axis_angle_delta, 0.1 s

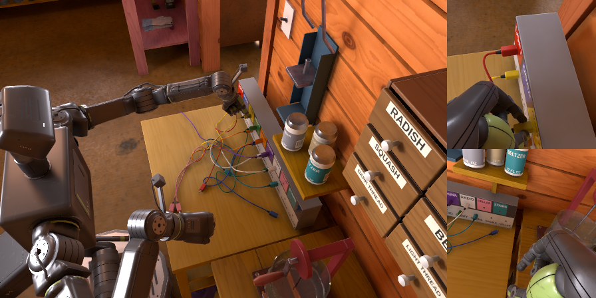R 393 -213 256, 9 36 -93, 97 -24 0, 12, tips 15 28 125, 15 65 125, 6 44 74, -10 41 66, -22 39 59. L 703 271 107, 55 -43 -71, 10 -82 57, 0, tips 11 -39 122, 15 -62 125, 7 -45 63, -10 -43 56, -22 -42 51. Base. Camera 320 -647 1125, 19 59 -78, 96 -29 1

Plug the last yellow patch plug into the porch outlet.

right position: 0.2 0.0 -0.1; rotation: 0.26 0.96 0.01 0.2; gripper: 1.2; thumb: 0.0 -0.1 0.0; index: -0.1 0.1 0.0; middle: 0.0 0.0 0.0; ring: 0.0 0.0 0.0; little: 0.0 0.0 0.0
left position: 0.0 0.0 0.0; rotation: -0.31 -0.71 -0.63 0.9; thumb: 0.1 -0.4 -0.1; index: 0.1 0.5 -0.1; middle: 0.0 0.0 0.0; ring: 0.0 0.0 0.0; little: 0.0 0.0 0.0
base: 0.0 0.0 -0.1
